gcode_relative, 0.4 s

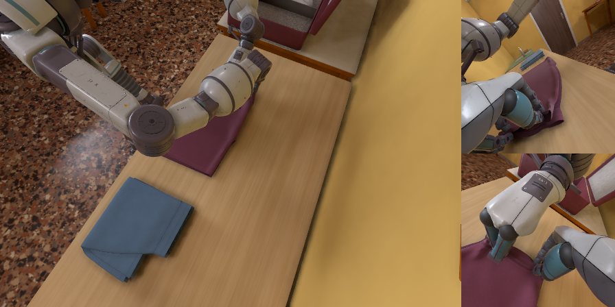R 680 184 835, -1 -19 -98, 1 98 -19, 0, tips 20 48 154, 27 69 154, 5 65 155. L 577 180 837, 0 -24 -97, 0 97 -24, 0, tips 19 -47 153, 30 -62 155, 8 -64 155. Base. Camera 840 -507 1699, -12 39 -91, 91 41 5

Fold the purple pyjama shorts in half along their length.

T1 G91 G1 X-0.4 Y-25.1 Z34.9 A0.3 B0.2 C0.1 S0.0
T2 G91 G1 X1.3 Y-25.3 Z35.4 A0.7 B-0.2 C0.1 S0.0
